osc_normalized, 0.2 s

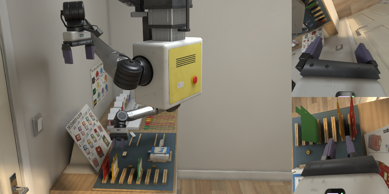R 302 56 134, -42 63 -65, 83 56 1, 30. L 140 391 671, -3 -1 -100, -1 100 -1, 94. Base. Camera -829 1178 855, 61 -74 -27, -78 -63 -3

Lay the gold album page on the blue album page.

[-0.001, 0.011, -0.015, 0.004, 0.024, -0.023, 0.35, 0.000, 0.000, 0.000, 0.000, 0.000, 0.000, -1.00, 0.000, 0.000, 0.000]
